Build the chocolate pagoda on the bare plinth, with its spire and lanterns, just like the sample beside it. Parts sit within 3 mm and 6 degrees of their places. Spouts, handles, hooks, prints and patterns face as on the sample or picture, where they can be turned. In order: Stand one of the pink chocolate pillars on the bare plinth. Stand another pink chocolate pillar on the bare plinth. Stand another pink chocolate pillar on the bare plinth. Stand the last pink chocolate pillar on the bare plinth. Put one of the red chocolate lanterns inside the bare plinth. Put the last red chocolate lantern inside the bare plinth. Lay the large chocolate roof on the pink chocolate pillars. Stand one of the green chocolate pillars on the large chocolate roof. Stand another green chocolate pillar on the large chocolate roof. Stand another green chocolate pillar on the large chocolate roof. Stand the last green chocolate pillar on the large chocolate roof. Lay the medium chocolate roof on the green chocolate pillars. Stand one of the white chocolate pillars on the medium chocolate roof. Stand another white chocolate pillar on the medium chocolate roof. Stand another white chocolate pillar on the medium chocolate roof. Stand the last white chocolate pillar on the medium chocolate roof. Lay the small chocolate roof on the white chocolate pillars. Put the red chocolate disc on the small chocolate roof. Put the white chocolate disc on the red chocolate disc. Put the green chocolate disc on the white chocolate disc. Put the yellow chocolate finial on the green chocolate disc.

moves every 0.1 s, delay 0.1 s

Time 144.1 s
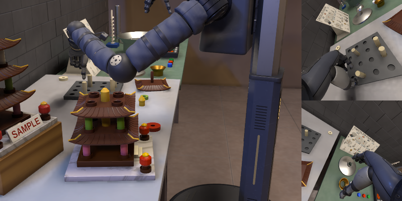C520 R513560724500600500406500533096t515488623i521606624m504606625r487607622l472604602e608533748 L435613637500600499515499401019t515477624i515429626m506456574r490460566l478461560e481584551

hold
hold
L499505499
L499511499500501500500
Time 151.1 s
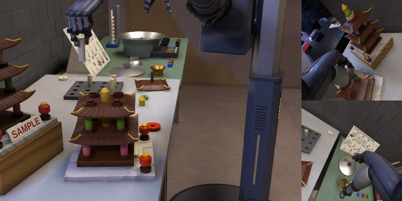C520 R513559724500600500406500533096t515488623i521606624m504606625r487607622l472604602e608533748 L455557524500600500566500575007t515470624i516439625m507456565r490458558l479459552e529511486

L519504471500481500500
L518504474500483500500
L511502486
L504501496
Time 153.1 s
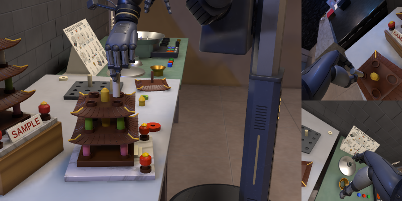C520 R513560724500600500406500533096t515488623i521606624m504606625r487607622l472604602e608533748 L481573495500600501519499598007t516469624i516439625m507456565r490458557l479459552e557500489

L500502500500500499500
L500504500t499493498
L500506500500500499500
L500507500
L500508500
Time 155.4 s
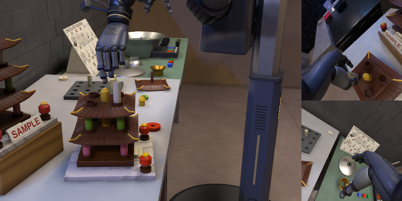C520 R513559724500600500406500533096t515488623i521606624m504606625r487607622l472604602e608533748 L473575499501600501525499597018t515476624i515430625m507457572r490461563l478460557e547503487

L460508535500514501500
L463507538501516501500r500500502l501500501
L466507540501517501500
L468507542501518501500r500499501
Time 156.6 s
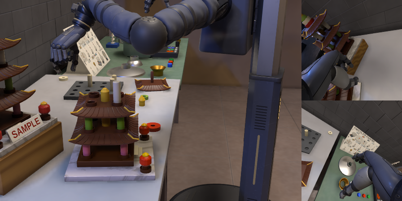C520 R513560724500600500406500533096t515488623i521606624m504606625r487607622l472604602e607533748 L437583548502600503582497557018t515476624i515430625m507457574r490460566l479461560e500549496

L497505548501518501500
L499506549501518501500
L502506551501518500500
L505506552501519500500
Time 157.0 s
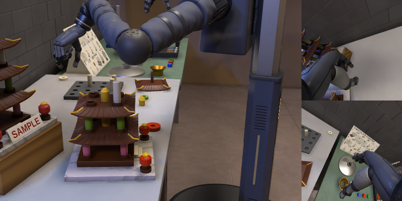C520 R513560724500600500406500533096t515488623i521606624m504606625r487607622l472604602e607533748 L434586572501600504596498530018t515476624i515430625m507457574r490460566l479461560e491558507

L509506552501518501500
L511506552501517501500
L513506551501517500500
L515507551501517500500e487509529
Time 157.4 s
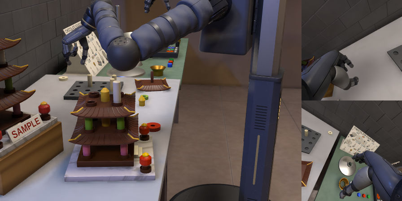C520 R513559724500600500406500533096t515488623i521606624m504606625r487607622l472604602e607533748 L437588591502600504600498506018t515476624i515430625m507457574r490460566l479461560e483565519

L518509550502516501500
L520510549502514501500
L522511548501514500500
L523511547501513500500
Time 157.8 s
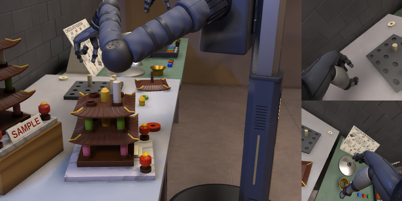C520 R513560724500600500406500533096t515488623i521606624m504606625r487607622l472604602e608533748 L444592616502600505598499480018t515476624i515430625m507457574r490460566l479461560e479570532

L524514545501512500500
L526518543501512500500
L526522540501511501500
L524525535501510501500e503512522
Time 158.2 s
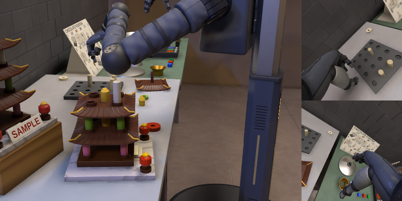C520 R513560724500600500406500533096t515488623i521606624m504606625r487607622l472604602e608533748 L454598636503600505592499462018t515476624i515430625m507457574r490460566l479461560e477576547

L518527526501508500500
L512526517501506500500
L507522508500504500500
L503516503500503500500
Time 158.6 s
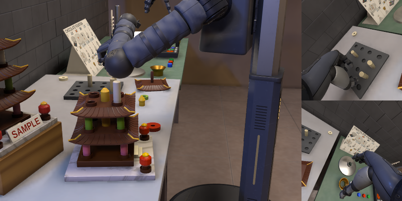C520 R513560724500600500406500533096t515488623i521606624m504606625r487607622l472604602e608533748 L462609648503600505587500451018t515476624i515430625m507457574r490460566l479461560e479581554

L501508500
L500503499
hold
L500500500
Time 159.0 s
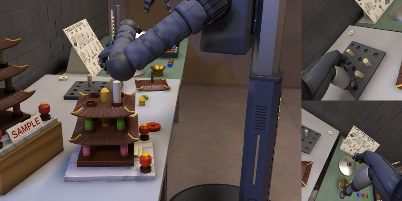C520 R513560724500600500406500533096t515488623i521606624m504606625r487607622l472604602e608533748 L463614648504600505586500448018t515476624i515430625m507457574r490460566l479461560e480583553

L500500500
L500505500501500500500
L499510500
L499515500
L499516500
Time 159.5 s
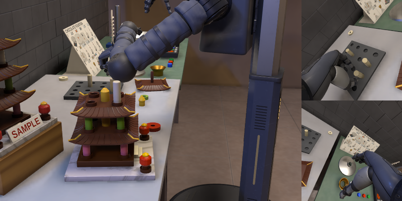C520 R513560724500600500406500533096t515488623i521606624m504606625r487607622l472604602e608533748 L463615648504600506586500448018t515476624i515430625m507457574r490460566l479461560e481584553

L500515500
L500512499
hold
L500502500
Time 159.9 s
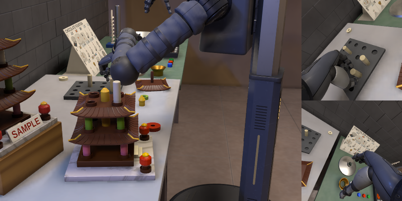C520 R513560724500600500406500533096t515488623i521606624m504606625r487607622l472604602e608533748 L463622648504600506586500448018t515476624i515430625m507457574r490460566l479461560e483586552

hold
hold
Lt501497500i500504500
Lt501496500i500505500
Lt500496500
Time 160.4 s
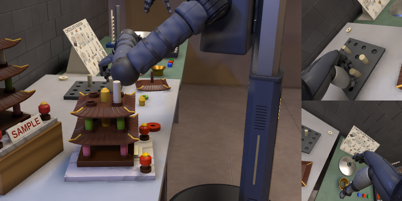C520 R513560724500600500406500533096t515488623i521606624m504606625r487607622l472604602e608533748 L463623648504600506586500448015t515475624i515432625m507457574r490460566l479461560e483587552

Lt500497500i500505500
Lt500497500i500505500
Lt500497500i500505500
Lt500497500i501505500
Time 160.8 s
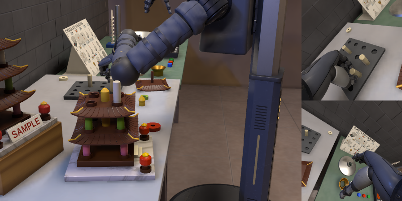C520 R513560724500600500406500533096t515488623i521606624m504606625r487607622l472604602e608533748 L463623648504600506586500448009t515471624i515437626m507457574r490460566l479461560e483587552

Lt499500500i500502500
Lt500496499i501505498m500499499r500500499l500500499
Lt501493498i501507497m500500497r500500497l501500497
L500499500t501491498i501508498
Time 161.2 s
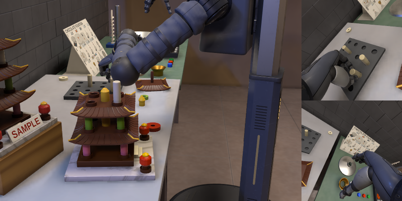C520 R513560724500600500406500533096t515488623i521606624m504606625r487607622l472604602e608533748 L463622648504600506586500448007t515471624i516440625m507457573r490460566l478461559e483586552

L500494499t501492498m500500497r500500497l501499497
L500489499m500500497r500500497l501500497
L498485497m500500497r500500497
L496481493m500500497r500500497l500500498
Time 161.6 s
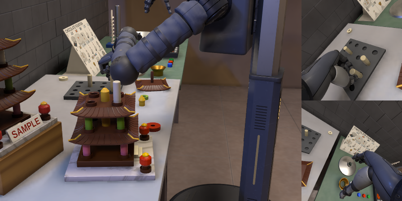C520 R513560724500600500406500533096t515488623i521606624m504606625r487607622l472604602e608533748 L463620648504600506586500448006t515470624i516440626m507457569r490460562l479461555e482586552

L493476483e493486486
L490473473m500500497r500499498l500499498e493482476
L487471465e495480468
L487471460
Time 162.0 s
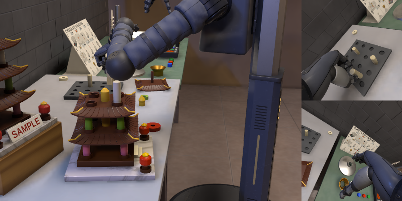C520 R513560724500600500406500533096t515488623i521606624m504606625r487607622l472604602e608533748 L459609640503600506586500448006t515470624i516440626m507456566r490460559l479460553e480581546

L488471456m500499499r499499499l500499499
L489472455
L490474454
L491475453
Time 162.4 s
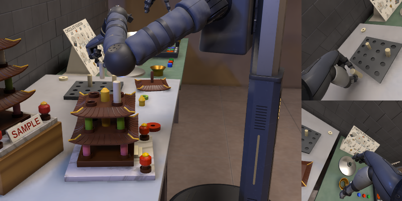C520 R513560724500600500406500533096t515488623i521606624m504606625r487607622l472604602e608533748 L455598623503600506586501448007t515470624i516440626m507456565r490459558l479459552e481572529

L493477452
L494478452500499500500
L495478451500498500500
L496479451500496500500
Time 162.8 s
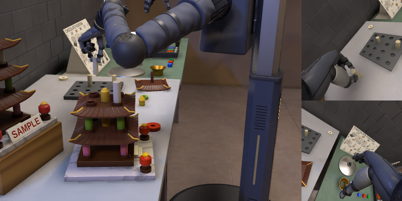C520 R513560724500600500406500533096t515488623i521606624m504606625r487607622l472604602e608533748 L452587600503600507586501449007t515470624i516440626m507455564r490459558l479459552e488561510

L497481450499494499500
L498482449499493499500
L499483449500492500500
L501484449500491500500
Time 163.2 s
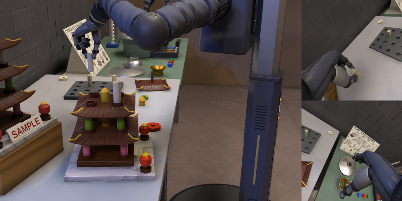C520 R513560724500600500406500533096t515488623i521606624m504606625r487607622l472604602e608533748 L451579579503600506590500457007t515470624i516440626m507455564r490459558l479459552e503545494

L502485448500490500500e550447479
L502486448500491500500e551451486
L503487447500491500500e551458492
L504489447499491500500
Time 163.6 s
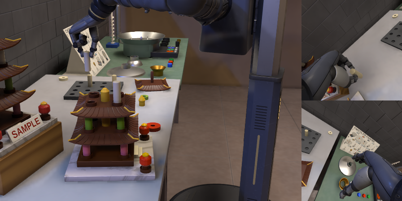C520 R513560724500600500406500533096t515488623i521606624m504606625r487607622l472604602e608533748 L451574560502600507595501468007t515470624i516440626m507455564r490459558l479459552e524523485

L506490447499493500500
L507491447500494500500
L507492447
L508494447
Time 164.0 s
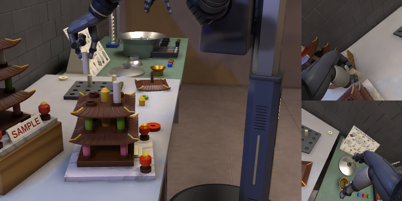C520 R513559724500600500406500533096t515488623i521606624m504606625r487607622l472604602e607533748 L454569534501600507598501480007t515470624i516440626m507455564r490459558l479459552e544510485

L509496447
L510498448
L511501449
L512504452499500499500
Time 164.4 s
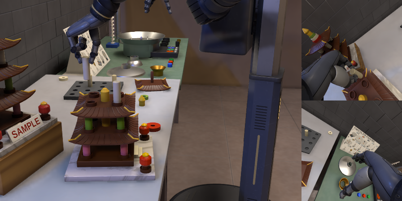C520 R513559724500600500406500533096t515488623i521606624m504606625r487607622l472604602e607533748 L458567512500600507598501480007t515470624i516440626m507455564r490459558l479459552e558509485

L511507459
L509510468
L506511480
L504510490
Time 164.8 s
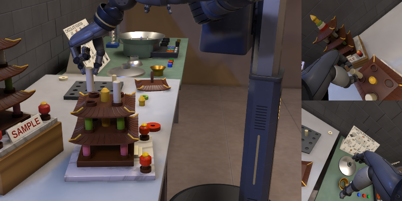C520 R513559724500600500406500533096t515488623i521606624m504606625r487607622l472604602e608533748 L463571496501600507598500480007t515470624i516440626m507455564r490459558l479459552e564514485

L502506496
L500502499
hold
hold
L499502500501500501500
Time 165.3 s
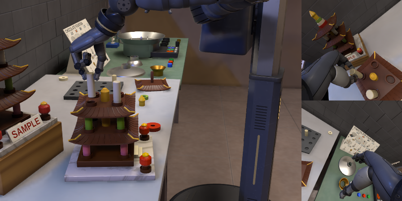C520 R513560724500600500406500533096t515488623i521606624m504606625r487607622l472604602e608533748 L463573494501600507598500480007t515470624i516440626m507455564r490459558l479459552e565515485

L499504500501500502500
L499505500501500502500
L500507501
L500509501
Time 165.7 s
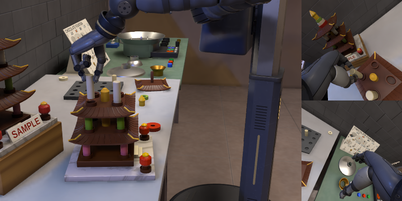C520 R513559724500600500406500533096t515488623i521606624m504606625r487607622l472604602e608533748 L463574494499600508598502480007t515470624i516440626m507455564r490459558l479459552e565516485

L500509500
L500508500
L500506500
L500503500
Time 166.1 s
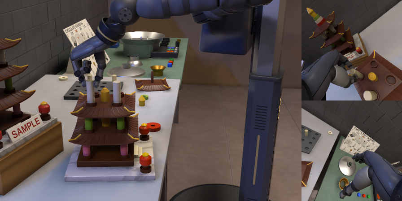C520 R513560724500600500406500533096t515488623i521606624m504606625r487607622l472604602e608533748 L463578494499600508598502480007t515470624i516440626m507455564r490459558l479459552e565517484

hold
hold
L500501500t501497500i501504499
Lt501500500i500501500
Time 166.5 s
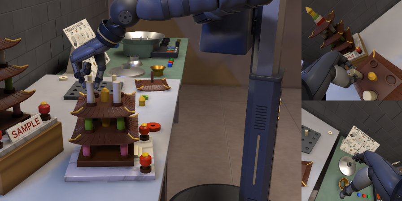C520 R513559724500600500406500533096t515488623i521606624m504606625r487607622l472604602e607533748 L463579494499600508598503480007t515470624i516440626m507455564r490459558l479459552e565517484

Lt500501500i500498500
L500499500t500502500i500497500
L500494500t500504500i500496500
L500489500t499507500i499491500m500500502r500500502l500500502
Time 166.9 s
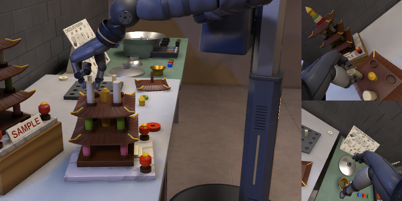C520 R513560724500600500406500533096t515488623i521606624m504606625r487607622l472604602e608533748 L463579494499600508598503480009t516471624i516438626m507455564r490459558l479459552e564517484

L499484503t499505500m500499504r500502503
L497482508500502500500t500502500i500495499m499499504r500501506l500502505
L493487522500505500500i500499499m499500506
L489495538500507500500m500501503r500500504l500500503
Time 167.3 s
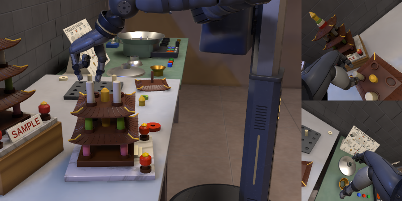C520 R513559724500600500406500533096t515488623i521606624m504606625r487607622l472604602e607533748 L462573496499600508598502479020t515477624i515429626m507455568r490460561l478460555e565516485

L488502549500511500500m500500502l501500502
L489507553500514501500m500500502r500500502
L491509555500516501500
L494510555499517501500l500500501
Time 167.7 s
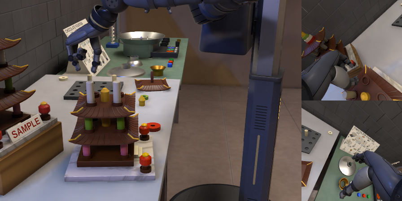C520 R513560724500600500406500533096t515488623i521606624m504606625r487607622l472604602e608533748 L458573515500600508593503464019t515477624i515429625m506455571r490460565l479461558e556516483

L495511554499518501500m500500501
L496511553500518501500m500501501
L497512551500519500500
L499511550500519500500m500500501
